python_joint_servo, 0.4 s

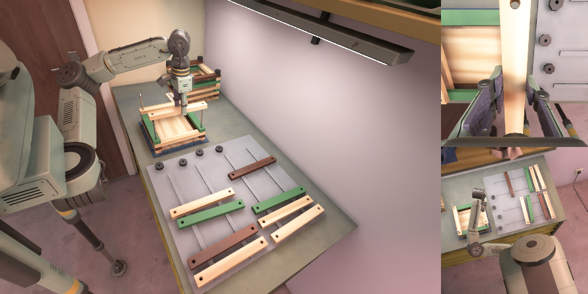R joints -84 111 64 101 -117 -109 -25, 605 209 207, 0 0 -100, -1 -100 0, 29. Torso joints 618. Base. Camera 357 -448 674, 41 59 -69, 87 -49 10
arm.servo_j([-1.470, 1.933, 1.124, 1.755, -2.037, -1.911, -0.441])
arm.gripper.move(0.029)
torso.move(0.618)
base.move(0.000, 0.000, 0.000)

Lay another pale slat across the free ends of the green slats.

arm.servo_j([-1.473, 1.934, 1.131, 1.743, -2.026, -1.912, -0.422])
arm.gripper.move(0.020)
